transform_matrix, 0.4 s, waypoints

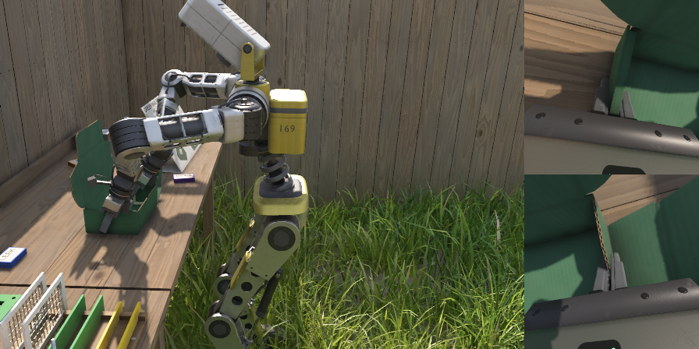R 459 -85 808, 56 -1 -83, -2 -100 0, 2. L 471 145 803, 43 -1 -90, -2 -100 0, 10. Base. Camera -32 1484 1483, 2 -94 -35, -100 -3 2
right matrix: 0.827 -0.017 0.562 0.459 -0.014 -1.000 -0.010 -0.085 0.562 0.001 -0.827 0.808; gripper: 0.002
left matrix: 0.903 -0.018 0.430 0.471 -0.014 -1.000 -0.012 0.145 0.430 0.005 -0.903 0.803; gripper: 0.010
base: 0.000 0.000 0.000

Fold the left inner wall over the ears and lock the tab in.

right matrix: 0.819 -0.009 0.574 0.459 -0.008 -1.000 -0.004 -0.086 0.574 -0.001 -0.819 0.805; gripper: 0.000
left matrix: 0.903 -0.016 0.429 0.470 -0.014 -1.000 -0.009 0.146 0.429 0.002 -0.903 0.784; gripper: 0.008
